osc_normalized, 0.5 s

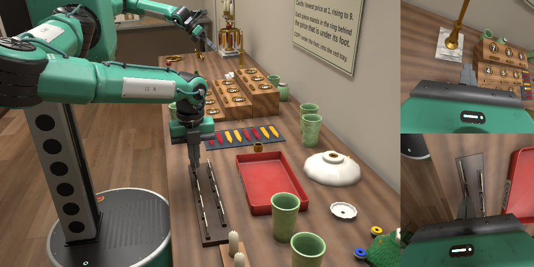R 362 -469 839, 0 0 -100, 100 0 0, 1. L 561 356 945, 66 -26 -70, -8 -96 27, 0. Base. Camera 304 -1229 1313, 9 89 -46, 99 -14 -6

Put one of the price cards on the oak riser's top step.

[0.213, 0.344, 0.343, 0.040, -0.002, 0.000, 1.00, 0.000, 0.000, 0.000, 0.000, 0.000, 0.000, 0.99, 0.000, 0.000, 0.000]
